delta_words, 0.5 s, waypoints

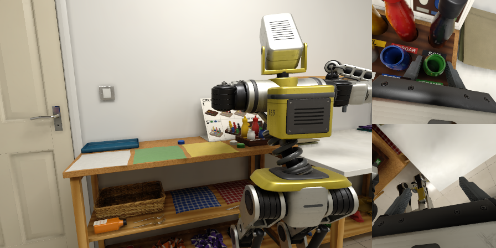R 716 109 1018, 0 100 0, 98 0 -22, 110. L 503 249 1177, -15 77 62, 97 0 23, 53. Base. Camera 301, -1 15 99, 100 4 0

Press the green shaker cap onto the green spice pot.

R right 0 L right 1 up 35 near 6 B500500500
